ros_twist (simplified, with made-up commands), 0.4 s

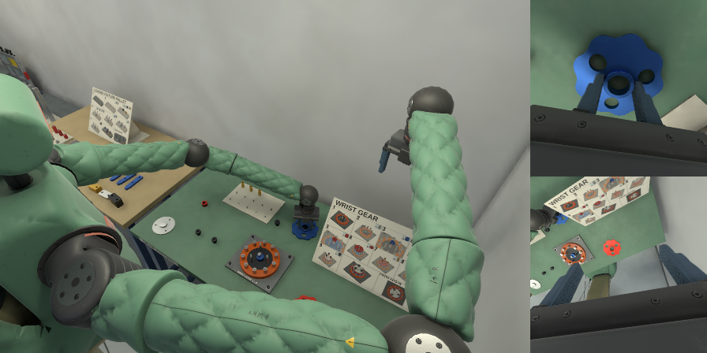R 781 -486 609, 0 0 -100, 0 -100 0, 110. L 859 -125 22, 0 0 -100, 62 -79 0, 41. Base. Camera 122 -678 1159, 50 55 -67, 73 -69 -3

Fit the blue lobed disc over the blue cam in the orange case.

right_twist: {linear: {x: 0.001, y: 0.000, z: -0.001}, angular: {x: 0.00, y: 0.00, z: 0.00}}
right_gripper: {position: 0.110}
left_twist: {linear: {x: 0.001, y: -0.002, z: 0.039}, angular: {x: -0.01, y: 0.00, z: 0.01}}
left_gripper: {position: 0.032}
cmd_vel: {linear: {x: 0.000, y: 0.000}, angular: {z: 0.000}}
